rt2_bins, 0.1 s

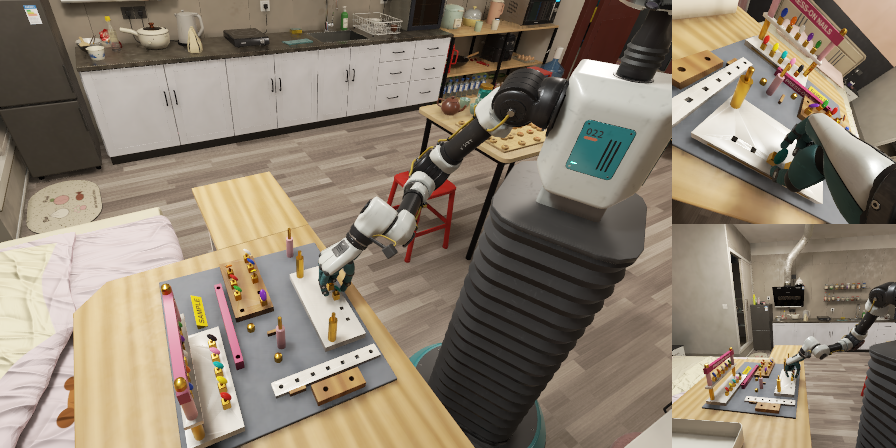R 376 -408 58, 4 1 -100, 85 -53 3, 18, tips 16 24 125, 15 70 126, 7 44 73, -10 41 63, -22 40 56. Base. Camera 949 -52 801, -66 -42 -62, -57 82 5

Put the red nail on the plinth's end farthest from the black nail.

0 129 127 139 128 128 128 208 128 128 128 128 128 128 128 128 128 128 128 128 128 128 128 128 128 128
